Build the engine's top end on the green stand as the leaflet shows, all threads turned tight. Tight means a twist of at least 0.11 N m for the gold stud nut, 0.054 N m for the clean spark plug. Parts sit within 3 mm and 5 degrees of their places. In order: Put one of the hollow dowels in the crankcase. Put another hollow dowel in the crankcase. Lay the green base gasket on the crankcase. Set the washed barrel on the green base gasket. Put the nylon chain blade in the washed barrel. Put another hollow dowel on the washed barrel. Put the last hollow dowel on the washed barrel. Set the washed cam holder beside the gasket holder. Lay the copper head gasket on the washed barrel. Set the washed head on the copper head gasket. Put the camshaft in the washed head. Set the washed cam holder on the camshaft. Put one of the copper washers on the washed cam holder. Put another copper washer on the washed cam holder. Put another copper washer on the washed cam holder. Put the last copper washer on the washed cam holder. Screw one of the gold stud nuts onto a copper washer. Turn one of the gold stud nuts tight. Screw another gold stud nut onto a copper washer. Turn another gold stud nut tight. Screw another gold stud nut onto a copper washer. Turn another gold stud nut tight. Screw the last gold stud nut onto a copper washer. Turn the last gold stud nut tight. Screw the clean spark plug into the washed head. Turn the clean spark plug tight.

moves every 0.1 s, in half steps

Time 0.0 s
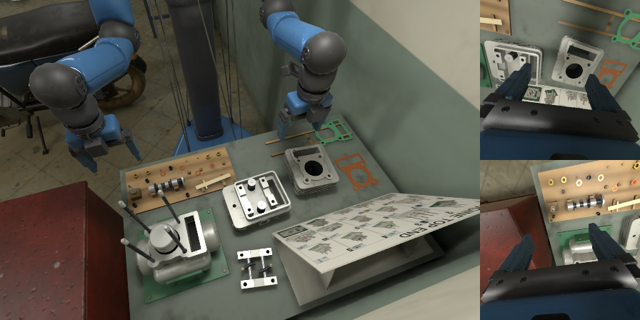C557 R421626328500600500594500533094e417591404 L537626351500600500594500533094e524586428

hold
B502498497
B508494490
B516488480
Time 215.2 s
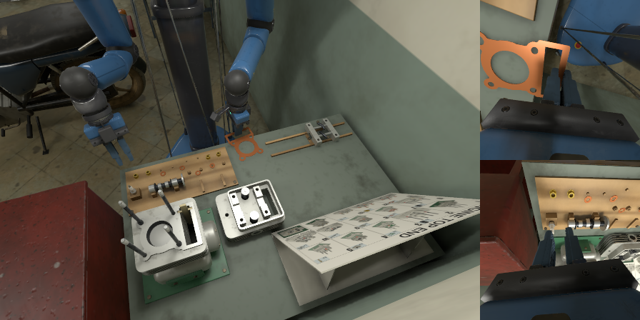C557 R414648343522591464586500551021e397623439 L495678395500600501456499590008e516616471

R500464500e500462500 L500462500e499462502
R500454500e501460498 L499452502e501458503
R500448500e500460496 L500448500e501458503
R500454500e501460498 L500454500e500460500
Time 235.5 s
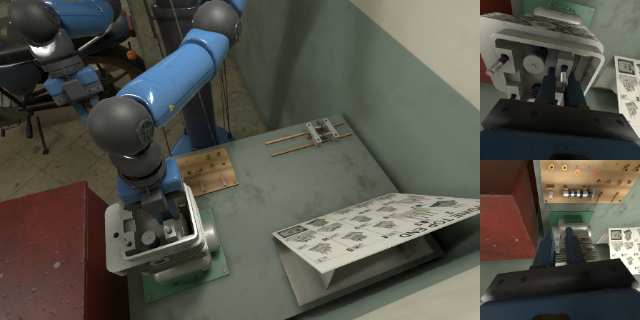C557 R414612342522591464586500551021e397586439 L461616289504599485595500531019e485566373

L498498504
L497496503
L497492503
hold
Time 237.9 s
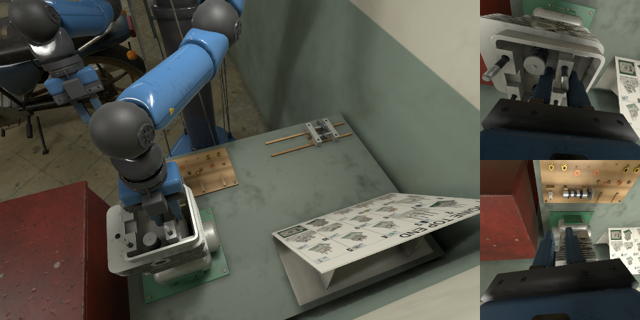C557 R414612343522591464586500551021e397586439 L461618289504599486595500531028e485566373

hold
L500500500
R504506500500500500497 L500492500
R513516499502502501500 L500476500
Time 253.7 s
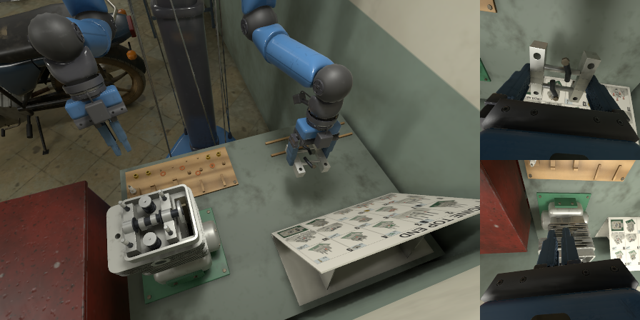C557 R432610325522591464586500552012e398589417 L543639339499599487597504524091e511588418

L440444430499502502500
L439444432
L436442435
L433442441
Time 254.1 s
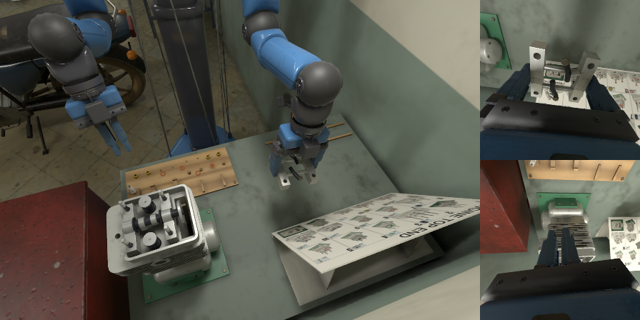C557 R432610325522591464586500552012e398589417 L528625322498599487597505523091e511586406

L430442444
L429442445
L426440448
L424442452
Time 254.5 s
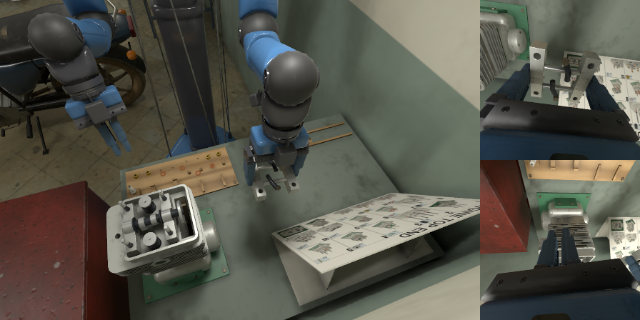C557 R432610325522591464586500552012e398589417 L512612309498599487597505523091e508582393

L421444455502498501500
L419448456
L415452459501498498500
L413456460501496498500
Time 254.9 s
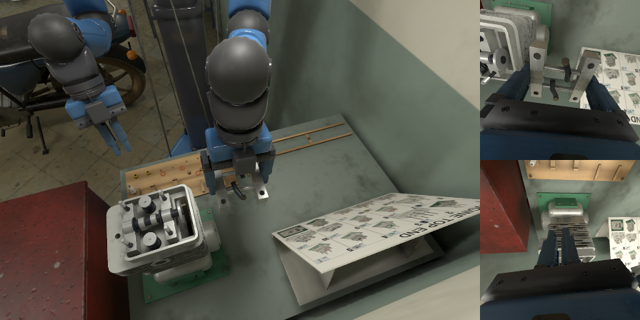C557 R432610325522591464586500552012e398589417 L493601300500599489597503525091e501575381

L408460461
L406468462501496498500
L404478465499496497500
L403486467499496497500
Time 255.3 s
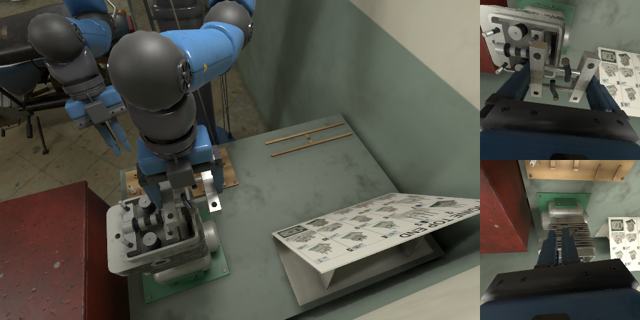C557 R432610325522591464586500552012e398589417 L472596291502599489596501528091e491566371

L404498470496496498500
L409506474494496498500
L431508483
L456506491498500499500
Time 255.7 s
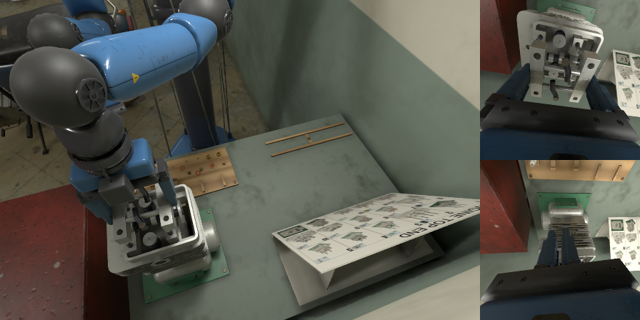C557 R432610325522591464586500552012e398589417 L454597286504599487595500531091e481558366

L480504496498500499500
hold
hold
hold
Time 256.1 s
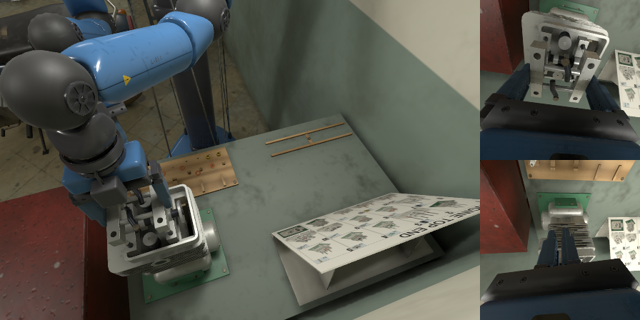C557 R432610325522591464586500552012e398589417 L453598285504599487595500531091e479557365

L502506501
L502512501
L499512502
L499510502
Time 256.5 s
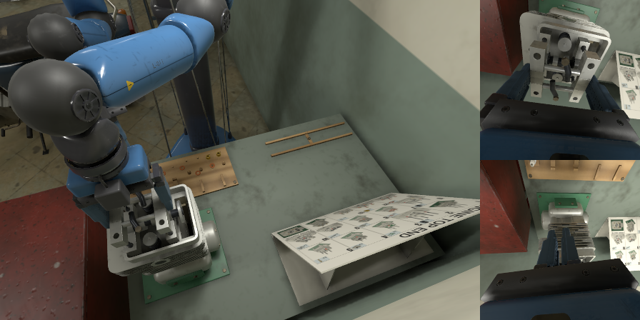C557 R432610325522591464586500552012e398589417 L453600285504599487595500531091e480558366

L501508503
L502506501
hold
hold
hold
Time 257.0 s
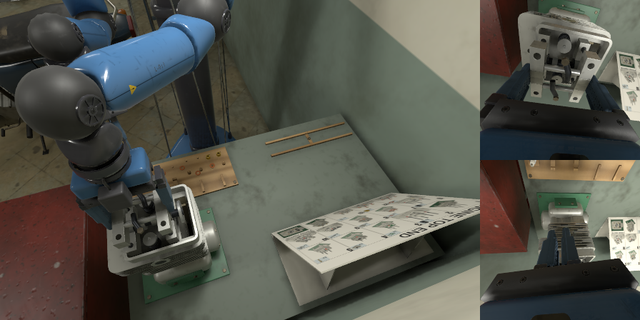C557 R432610325522591464586500552012e398589417 L453602285504599487595500531091e480558366

L499510502
L499522502
L499528502
L500526500
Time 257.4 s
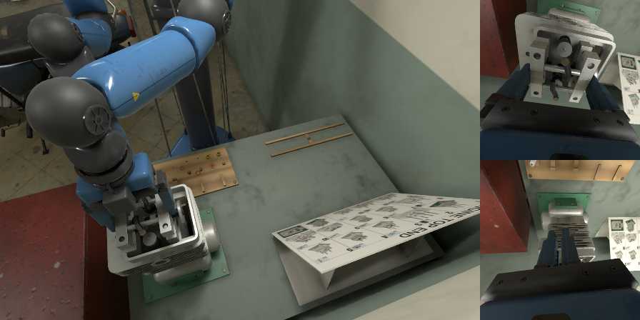C557 R432610325522591464586500552012e398589417 L453606285504599487595500531091e480559367

L500522500
L500514500
hold
hold
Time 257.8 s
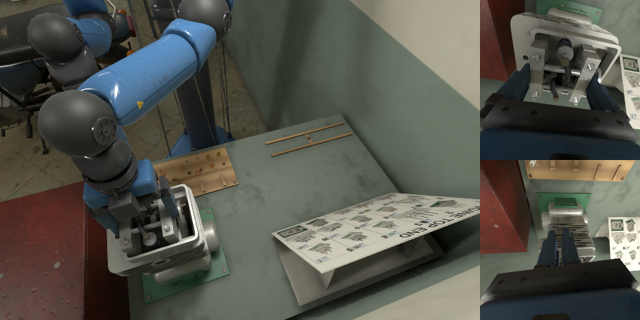C557 R432610325522591464586500552012e398589417 L453609285504599487595500531091e480559367

hold
L500502500500500500510
hold
hold
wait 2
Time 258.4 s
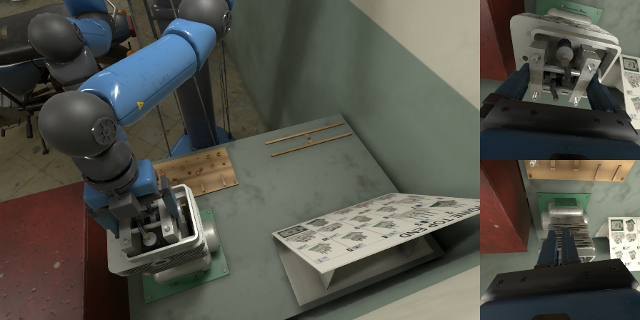C557 R432610325522591464586500552012e398589417 L453610285505599487595500531094e480559367

hold
hold
R500514506504500502511 L499484502
R501534513507500505500 L501466503
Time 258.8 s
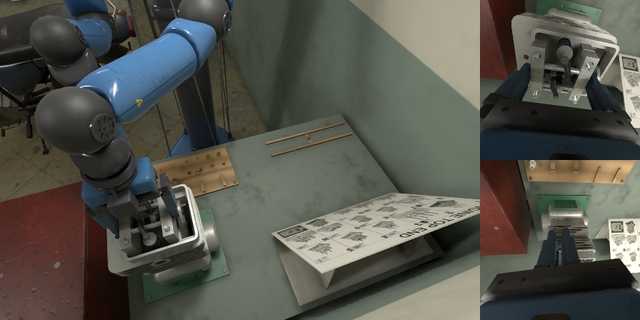C557 R432612326522591465586500552012e398589417 L453608285504599487595500531094e480559367

R502558522510500506500 L505454504497502501500
R501578530514502508500 L513450510497504503500
R501590535516502509500 L533462524494510504500
R504596538518502509500 L555480540492518503500
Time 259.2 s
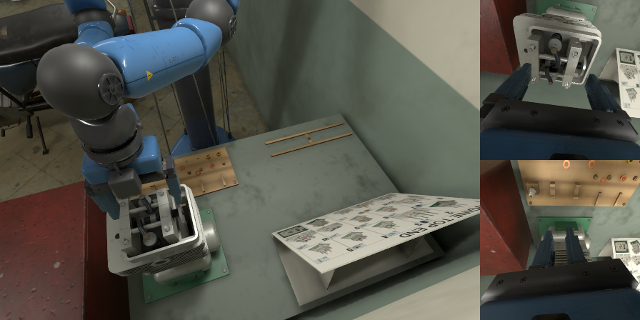C557 R432631333515596476586500551023e396589420 L458598289501598483597503525094e483563370

R504596538517502511500 L573492549490522503500
R502594538517500511500 L583498555488526502500
R501596539518500509500 L588510555487528499500
R502594538516502509500 L589522551486528497500
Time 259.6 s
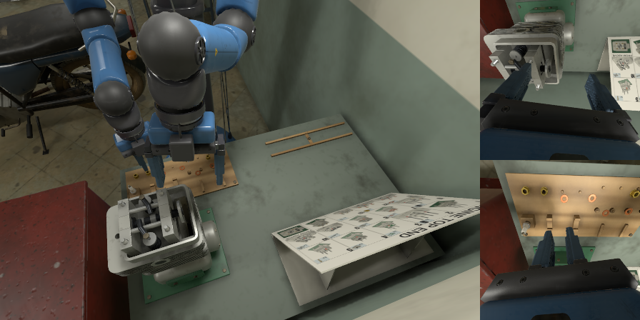C557 R432653341507599489586500550023e396589421 L476599301496596473600505505094e494576384

R501590535516502509500 L588530549484528496500
R502582533516500509500 L585536545484528498500
R500562526512500507500 L581538544484528498500
R500540515507500505500 L576536542484524496500
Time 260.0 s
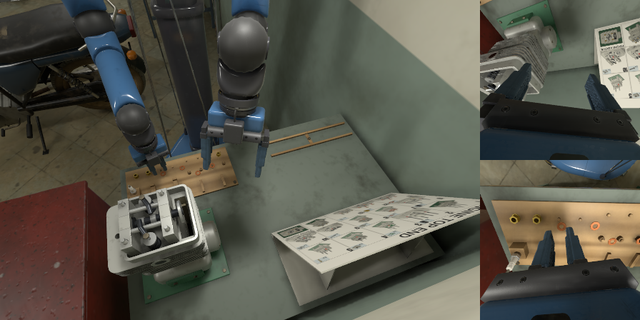C557 R433669348500600499587500550023e397589417 L495607311491592463598503482094e503585403

R501518507 L556528533488518497500
L535518521493512497500
L516508509
hold
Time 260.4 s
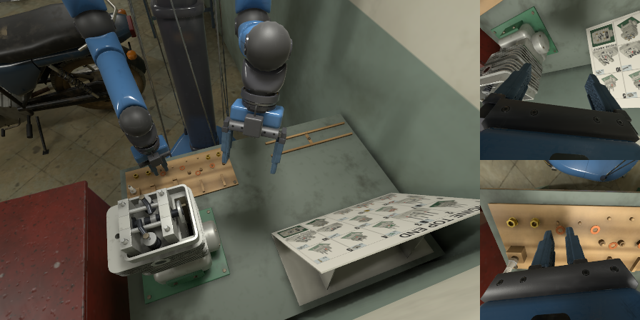C557 R433670348500600499587500550023e397589417 L502610316489590459597500475094e506588413

L498500499500500500500
hold
R500500500
R502508501
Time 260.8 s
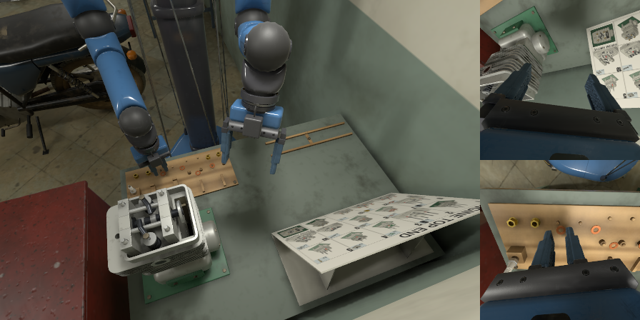C557 R433671348500600500587500550023e397589417 L502610315489590459597500475094e506588413

R502516501
R503520499 L500500500
R501520498502502501500
R501518498
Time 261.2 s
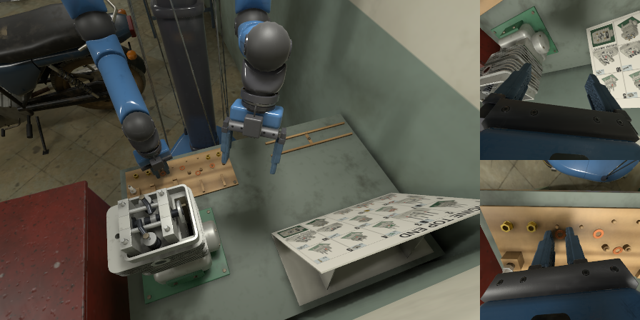C557 R433675348499600500587500549023e398589415 L502610315489590459597500475094e506588413

R501514498
hold
R499504502
hold
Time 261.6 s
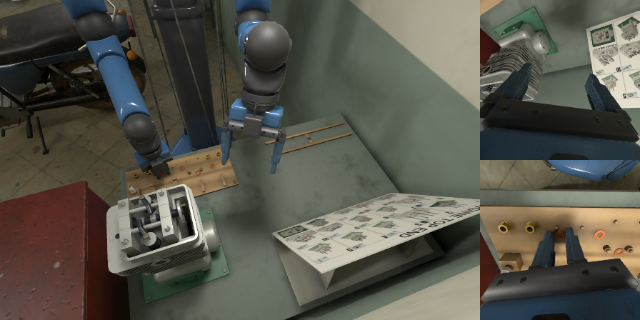C557 R433676348500600500587500549023e399589414 L502610316489590459597500475094e506588413

hold
R499504502500498500478
hold
hold
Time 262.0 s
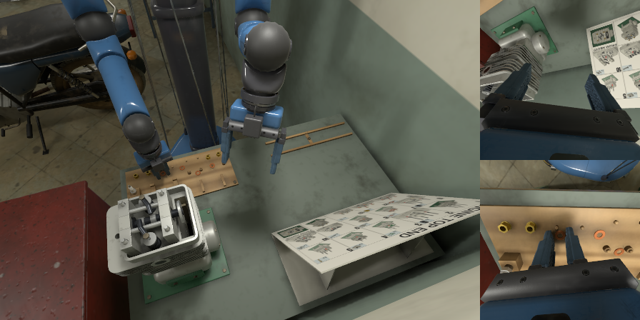C557 R433676348500600500587500550022e399589414 L502610316489590459597500475094e506588413

hold
hold
hold
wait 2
R499488502
